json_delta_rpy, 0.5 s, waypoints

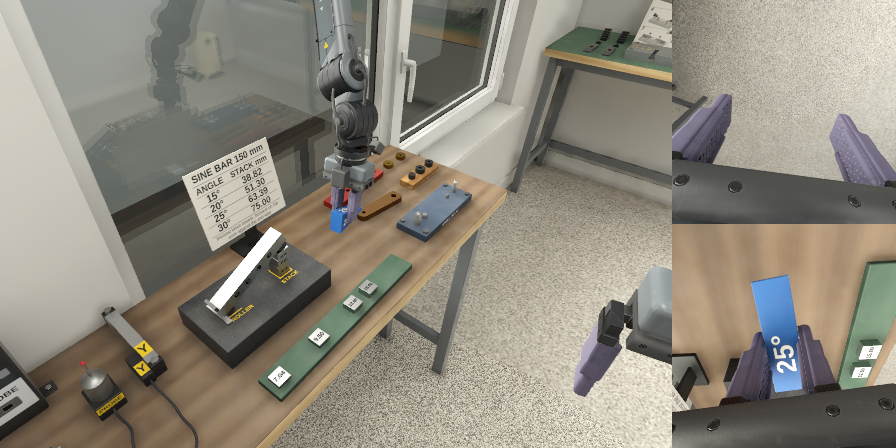R 147 -391 99, 18 -1 -98, 7 100 0, 27. L 516 87 318, 0 0 -100, 0 100 0, 94. Base. Camera 809 -60 667, -69 -37 -63, -47 89 -1

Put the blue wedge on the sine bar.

{"right": {"position": {"x": 87.8, "y": -25.7, "z": 105.6}, "rotation": {"roll": 0.7, "pitch": 9.1, "yaw": -3.5}, "grip": 0.00}, "left": {"position": {"x": 0.1, "y": 0.0, "z": 0.0}}}
